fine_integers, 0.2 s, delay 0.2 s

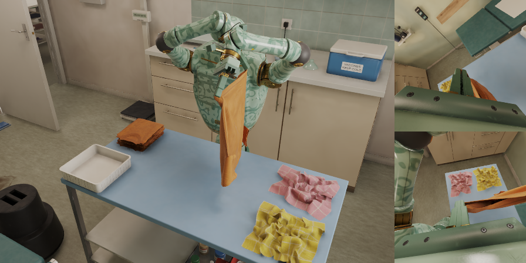R 347 201 488, 11 63 -77, 99 -3 11, 0. L 632 209 487, 70 0 -71, -54 -66 -53, 3. Base. Camera 1613 669 1001, -75 -41 -52, -47 88 -2
34695,20088,48781,-18538,-18737,-7767,0,63220,20909,48741,-24081,10972,-9931,262,0,0,0

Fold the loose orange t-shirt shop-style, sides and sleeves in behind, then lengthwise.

34691,20355,48968,-18464,-18681,-7879,0,63256,21173,48778,-24052,10963,-9922,375,-1,-10,1
